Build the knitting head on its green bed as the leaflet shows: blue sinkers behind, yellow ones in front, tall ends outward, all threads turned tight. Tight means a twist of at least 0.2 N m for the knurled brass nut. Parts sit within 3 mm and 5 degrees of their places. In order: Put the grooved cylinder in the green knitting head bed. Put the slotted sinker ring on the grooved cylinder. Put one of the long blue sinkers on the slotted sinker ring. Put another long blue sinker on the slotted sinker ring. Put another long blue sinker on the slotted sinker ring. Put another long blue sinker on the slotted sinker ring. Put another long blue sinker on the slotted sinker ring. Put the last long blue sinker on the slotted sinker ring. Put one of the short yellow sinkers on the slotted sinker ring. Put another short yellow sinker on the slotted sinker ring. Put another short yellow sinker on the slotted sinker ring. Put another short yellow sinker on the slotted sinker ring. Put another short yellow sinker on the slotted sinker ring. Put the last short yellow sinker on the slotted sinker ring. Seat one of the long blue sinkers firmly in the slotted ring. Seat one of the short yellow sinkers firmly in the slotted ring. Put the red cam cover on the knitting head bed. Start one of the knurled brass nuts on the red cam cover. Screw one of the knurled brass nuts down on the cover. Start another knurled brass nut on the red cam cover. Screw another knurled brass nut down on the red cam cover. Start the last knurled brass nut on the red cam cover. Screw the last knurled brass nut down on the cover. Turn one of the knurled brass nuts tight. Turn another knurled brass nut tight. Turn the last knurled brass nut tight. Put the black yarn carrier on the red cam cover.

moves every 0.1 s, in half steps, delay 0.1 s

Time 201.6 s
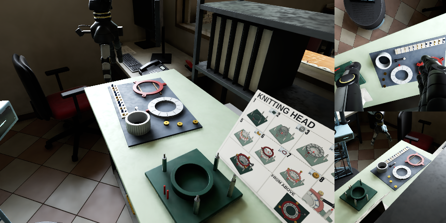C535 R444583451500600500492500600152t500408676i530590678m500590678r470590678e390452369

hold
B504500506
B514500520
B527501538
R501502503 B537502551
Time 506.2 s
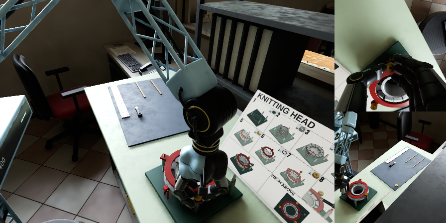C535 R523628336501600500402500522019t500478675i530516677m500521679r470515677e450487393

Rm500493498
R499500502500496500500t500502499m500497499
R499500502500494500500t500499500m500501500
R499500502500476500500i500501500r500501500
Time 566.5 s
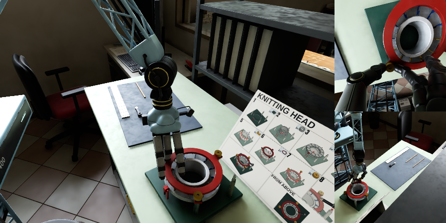C535 R499629376502599489526488404017t500478676i530597676m500519678r470594676e425471402

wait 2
Rt500526489i500499500m500464481
Rt500513496m500482493
Rt500499500i500501500m500499500
Ri500501500m500501500
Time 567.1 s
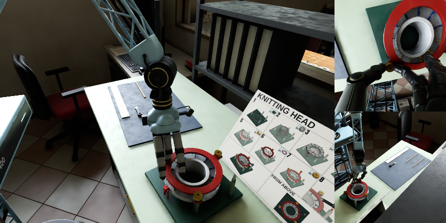C535 R499629376502599489526488404018t500478676i530596676m500519678r470594676e425470401

hold
Rt500500499m500500499
Rt500499499m500501499
Rt500495500i500503498m500505500r500504498
Rt500493500i500514492m500507500r500515492
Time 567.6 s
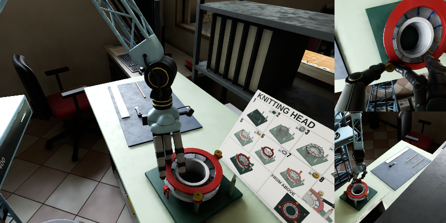C535 R499629376502599489525488404023t500475676i530598676m500522678r470594676e425470402

Ri500516490r500520489
Rt500497500i500516490m500503500r500520488
Ri500512491r500516488
Rt500501500i500511491r500511491
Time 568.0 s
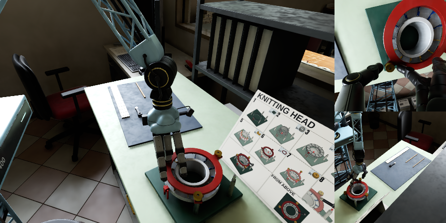C535 R499629376502599489525488404035t500469676i530615665m500528678r470615665e425470402

R502488496500490500500i500506495r500507494
R505468491500476500500i500508493
R510466481500452500500i500505496
R513480471500426500500i500503497r500501499
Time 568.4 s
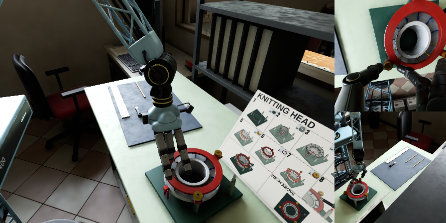C535 R499625375504599489536488407035t500470676i530623659m500528678r470624658e424468399

R518496467500412500500i500501499
R518498467500414500500
R518496467501420498500
R520498468501422498500t500506498
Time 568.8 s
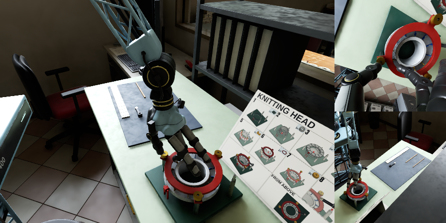C535 R502624370509599493582489444040t500464677i530625657m500528678r470624657e426463385

R519498469501426498500
R514498474500428500500t500502499
R514498474500430500500
R515498472500430500500
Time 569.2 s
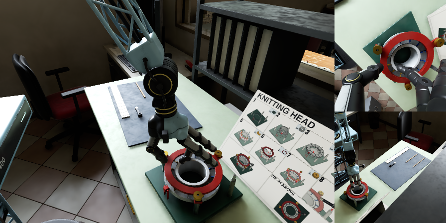C535 R506623364512599498599488493034t500470675i530625657m500528678r470624657e430461369

R515498472503430499500
R516498475503430499500
R517498473502428501500
R518500471500426500500
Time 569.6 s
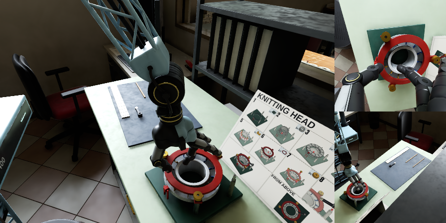C535 R509623358511599504590488542034t500470675i530625657m500528678r470624657e433460354

R516500470500424500500
R517498468502420501500
R520498468502412501500
R524500465502408501500
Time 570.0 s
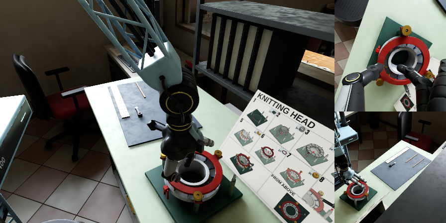C535 R513623353507599509553488584034t500470675i530625657m500528678r470624657e436462340

R522500464500404500500
R522500464500400500500
R524498463500398500500e521530436
R525498461502396501500e522534442
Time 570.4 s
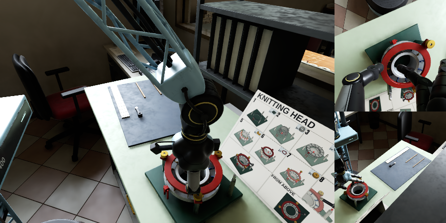C535 R517623345499599511486489598034t500470675i530625657m500528678r470624657e440468324

R524500465502400501500e521534448
R522500468500406500500e519532453
R518502476498424499500
R511506483500448500500
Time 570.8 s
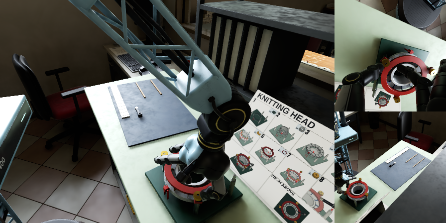C535 R521623338491599508426488567034t500470675i530625657m500528678r470624657e445474313

R505508491500472500500
hold
hold
R502500501
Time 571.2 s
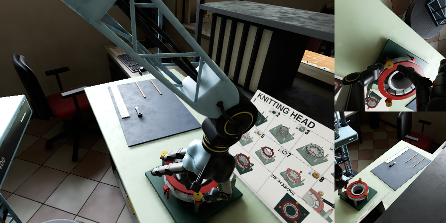C535 R522624336490599507416488552034t500470675i530625657m500528678r470624657e446477309

R502510501
R501520503
R500524504
R501520503
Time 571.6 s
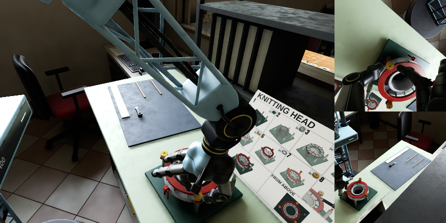C535 R523626337490599507416488553034t500470675i530625657m500528678r470624657e448478309

R500512500
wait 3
Rt500502500m500497500
Rt500504500m500496500
Rm500496500
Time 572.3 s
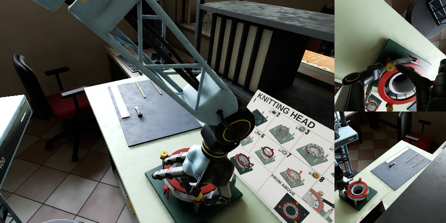C535 R523628337490599507416488553034t500471675i530625657m500528678r470624657e449480309

Rt500504500m500496500
Rt500504500m500496500
Rm500496500
Rt500504500m500496500
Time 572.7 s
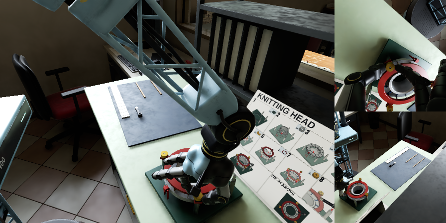C535 R523628337490599507416488553024t500475675i530625657m500522678r470624657e449480309

Rt500503499m500494498r500500501
Rt500512496i500496503m500480492r500495504
Rt500521491i500493506m500467484r500493506
Rt500525489i500493506m500463481r500493506
R500500500t500525489i500492506m500463481r500492506
Ri500492506r500492506
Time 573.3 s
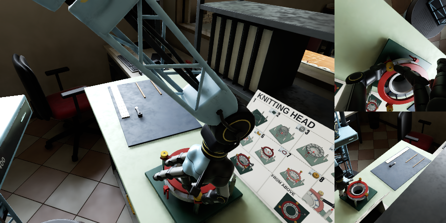C535 R523629337490599507416488553018t500478675i530619662m500519677r470619662e449480309

Ri500492506r500492506
Ri500492505r500492505
Ri500492505r500492505
R500500500499506502500i500492505r500492505
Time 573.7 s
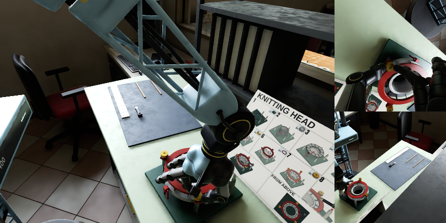C535 R523629337490599507416488553018t500478675i530610668m500519677r470610668e449480309

R498500499499520502500i500492505r500492505
R498500499500532500500r500492504
R498498499500536500500
R498500499500538500500
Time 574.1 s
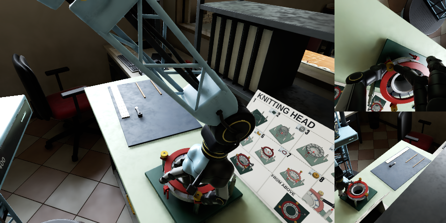C535 R523629337491599507423488563017t500478675i530601674m500519677r470600674e449479311

R498500499500538500500r500497501
R497498501500538500500
R497500501500536500500
R497500501500536500500
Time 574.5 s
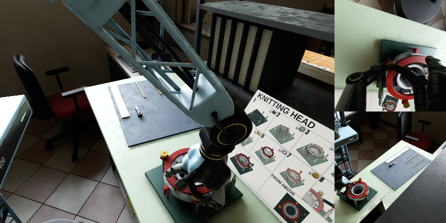C535 R523629337493599510443488581017t500478675i530599675m500518677r470595676e448477313

R497498501500536500500
R497500501500538500500
R497500501500538500500
R497498501500536500500
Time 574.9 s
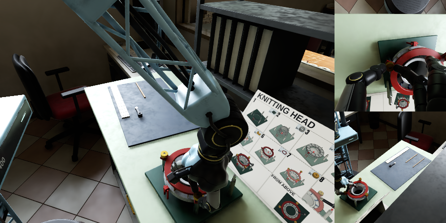C535 R523629337496599511466488593017t500478675i530599675m500518677r470595676e447476315

R497498501500536500500
R497500501500538500500
R499500502500538500500
R499500502500538500500
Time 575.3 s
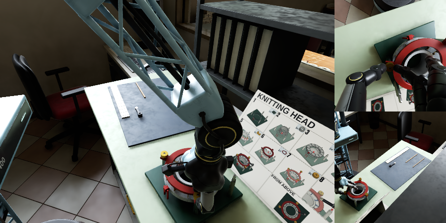C535 R523629337499599512491488599017t500478675i530599675m500518677r470595676e446474319

R499500502500536500500
R497500501500536500500t500522491m500468484r500499501
R497500501500538500500t500524489i500500499m500465481
R499498502500538500500r500499500
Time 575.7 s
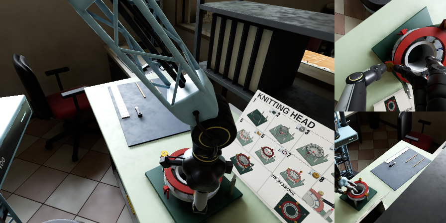C535 R523629336502599511520488597017t500478675i530599675m500518677r470595676e445472323

R499500502500538500500
R499500502500538500500i500496501m500465482
R499500502500538500500
R499500502500538500500
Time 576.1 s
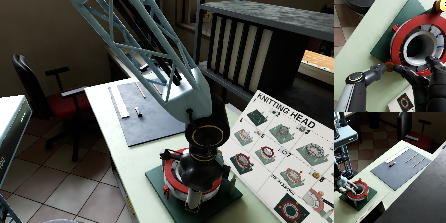C535 R522629336505599510543488590017t500478675i530598675m500518677r470594676e445471327

R499498502500538500500
R499500502500538500500
R499500502500538500500
R499500502500538500500
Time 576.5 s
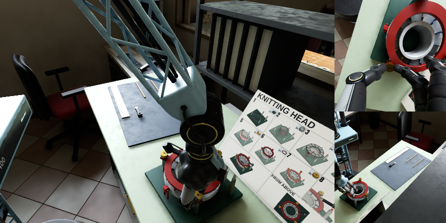C535 R522629337507599509565488575017t500478675i530595676m500518677r470594676e444469331

R499500502498538499500
R499500502498534499500
R501500503500524500500
R501500503500518500500
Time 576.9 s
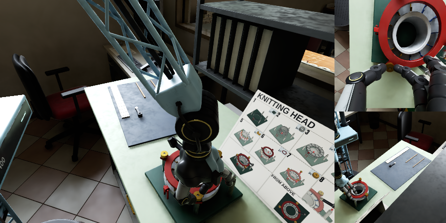C535 R522629337510599506581489557017t500478675i530595676m500518677r470594676e444468337

R502500501500514500500
R501500503500514500500
R499500502500498500500
hold
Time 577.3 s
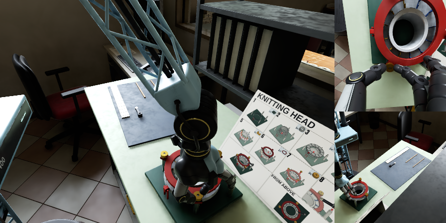C535 R522628337510599505587489549017t500478675i530595676m500518677r470594676e444468339

hold
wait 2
Rt500517493m500474488
Rt500505498m500492497
Rt500499500m500500501
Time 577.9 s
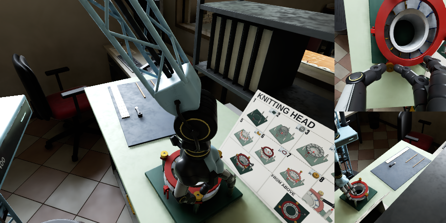C535 R522628337510599505585488551017t500478675i530595676m500519677r470594676e444468339

Rm500501500
Rt500499500
Rm500500499
Rt500497500i500502499m500503500r500502499
Rt500494500i500512494m500507500r500513494
Rt500493500i500520489m500507500r500520489
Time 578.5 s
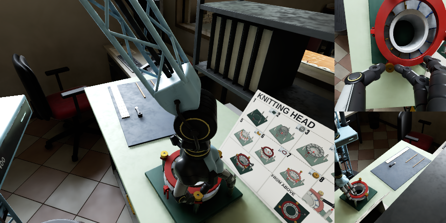C535 R522628337510599505585489551023t500475675i530595676m500521677r470594676e444468339

Rt500496500m500504500
R501494498500498500500t500499501i500514490r500516489
R502470501500494500500i500511492r500512491
R507448508500482500500i500509493r500510492
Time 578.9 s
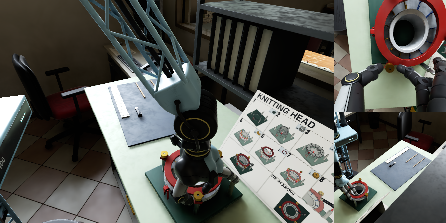C535 R522628337510599505585489551034t500470675i530614665m500527678r470614665e444468339

R515450526500446500500r500506495
R525470543500412500500i500503497
R533492552500392500500i500502498
R534500555502388501500
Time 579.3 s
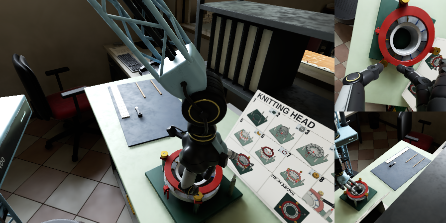C535 R525620342508599508562489577034t500470676i530623658m500527678r470624658e441466335

R533506557502386501500
R534506555502388501500
R533506557500388500500
R533506557500388500500
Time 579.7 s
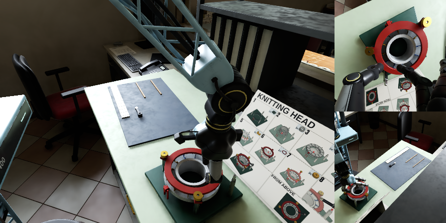C535 R532620353499599512487488598034t500470676i530624657m500527678r470624657e448473327

R533506557500388500500
R533506557500388500500
R534506559500388500500
R532506558500390500500e543550517
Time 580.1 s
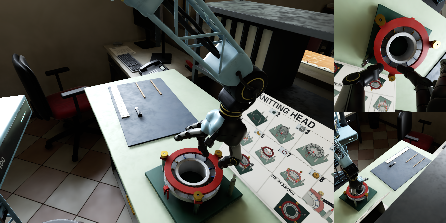C535 R538621364491599507420488559034t500470676i530624657m500527678r470624657e458484325

R529506552500402500500
R523504542500418500500
R515506531500440500500
R510510519500462500500
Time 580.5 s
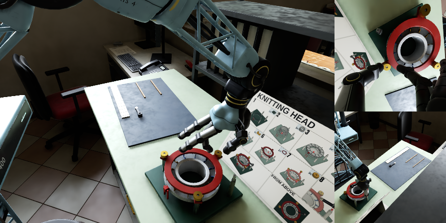C535 R544622375488599499401488492034t500470676i530624657m500527678r470624657e466493328

R504508509
R501502503501496498500
hold
hold
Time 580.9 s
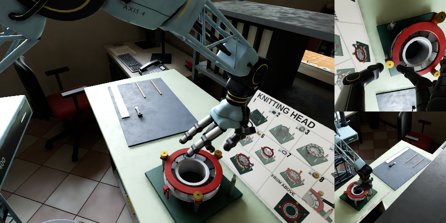C535 R545624377488599497404488475034t500470676i530624657m500527678r470624657e468496329

R500512500
R498522499
R498526499
R498522499498500499500
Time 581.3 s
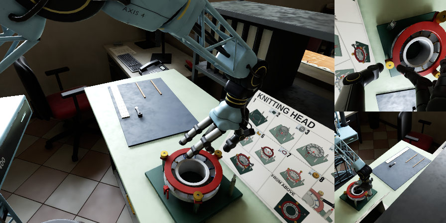C535 R545626377488599498404488475034t500470676i530624657m500527678r470624657e468497329

hold
R499504502
R500500500500500500500
R500500500
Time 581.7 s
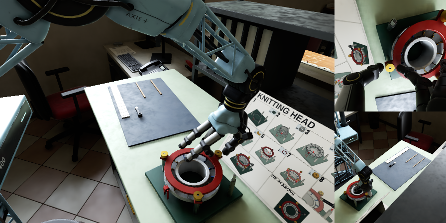C535 R545629377489599497404488475034t500470676i530624657m500527678r470624657e469498329

Rt500502500
Rt500505500m500496501
Rt500505500
Rt500505500m500496500
Rt500505500m500494500
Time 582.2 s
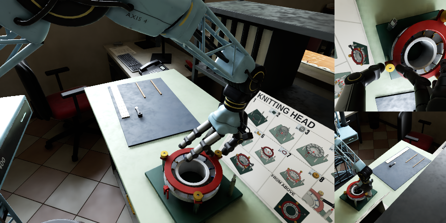C535 R545629377489599497404488475027t500474676i530624657m500524678r470624657e469498329

Rt500505500m500494500
Rt500501500
Rt500505498m500493497
Rt500515494i500497503m500479491r500495504
Rt500524489i500494505m500466482r500493506
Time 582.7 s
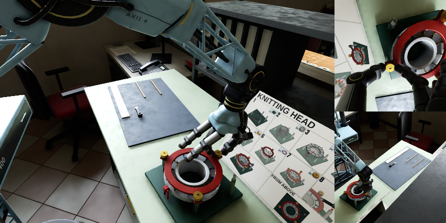C535 R545629377489599497404488475021t500476676i530624657m500520679r470624657e469498329

Rt500527488i500492506m500462480r500492506
Ri500492506r500492506
Ri500492506r500492506
Ri500492505r500492505
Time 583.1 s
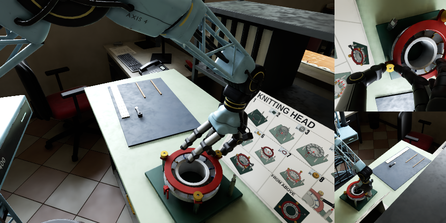C535 R545629377489599497404488475017t500479675i530617663m500519677r470616664e469498329

Ri500492505r500492505
Ri500492505r500492505
Ri500493504r500492505
Ri500493504r500492505
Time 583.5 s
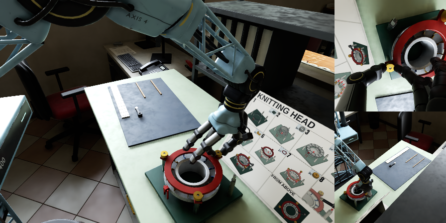C535 R545629377489599497404488476017t500479675i530607669m500519677r470607670e469498329

R498496499i500493504r500491504
hold
Ri500494503r500495502
hold
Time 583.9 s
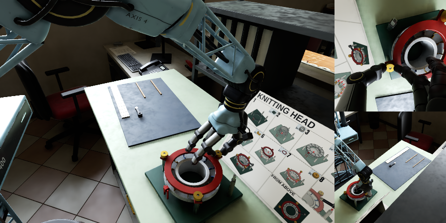C535 R545629377489599497404488475017t500479675i530600674m500519677r470596675e469498329

hold
hold
R498496499500514500500
R498496499500528500500
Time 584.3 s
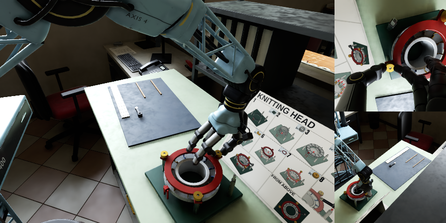C535 R545629377489599497404488476017t500479675i530596675m500519677r470594676e469498329

R498496499500536500500
R498496499500536500500
R498496499500538500500
R498496499500538500500
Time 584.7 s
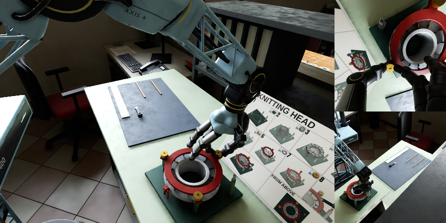C535 R545629377489599500401489500017t500479675i530596675m500519677r470594676e468497330

R498496499500538500500
R498496499500536500500
R498496499502536501500
R498496499502536501500
